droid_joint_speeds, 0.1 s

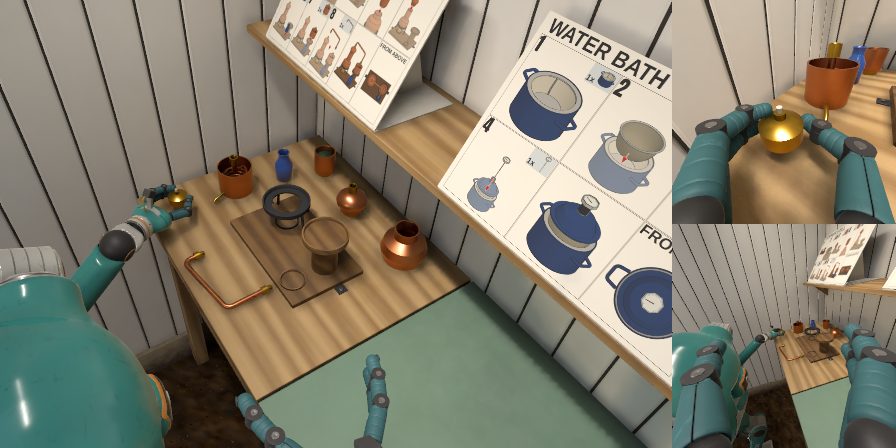R joints 49 60 51 129 -46 77 -87, 311 -222 415, 21 98 -6, 97 -22 -10, 126, tips 0 -75 146, 12 74 147, -12 74 147. L joints 5 12 37 133 -1 -43 108, 409 562 47, 79 58 -19, 57 -81 -9, 35, tips 0 27 145, 12 -21 145, -12 -31 147. Torso joints 377. Base. Camera 149 -467 966, 42 57 -71, 83 -55 5

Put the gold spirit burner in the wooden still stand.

[-0.01, -0.01, 0.00, 0.00, 0.00, 0.01, -0.01, 0.00, 0.000, 0.000, 0.000, 0.000, 0.000, 0.000, 0.000, 0.000, 0.000, -0.10, 0.46, -0.28, 0.02, 0.44, 0.08, -0.02, 0.84, 0.000, 0.000, 0.000, 0.000, 0.000, 0.000, 0.000, 0.000, 0.000, 0.003, 0.000, 0.000, 0.00]
